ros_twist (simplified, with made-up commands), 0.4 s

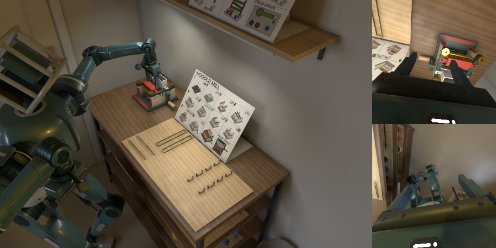R 281 -266 1114, -1 0 -100, -26 -97 0, 110. L 314 561 1001, 1 1 -100, -70 71 0, 78. Base. Camera 684 -722 1854, -11 75 -65, 99 14 0

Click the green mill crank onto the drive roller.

right_twist: {linear: {x: 0.000, y: 0.000, z: 0.000}, angular: {x: 0.00, y: 0.00, z: 0.00}}
right_gripper: {position: 0.110}
left_twist: {linear: {x: -0.048, y: -0.048, z: 0.017}, angular: {x: 0.00, y: 0.00, z: 0.00}}
left_gripper: {position: 0.090}
cmd_vel: {linear: {x: 0.000, y: 0.000}, angular: {z: 0.000}}
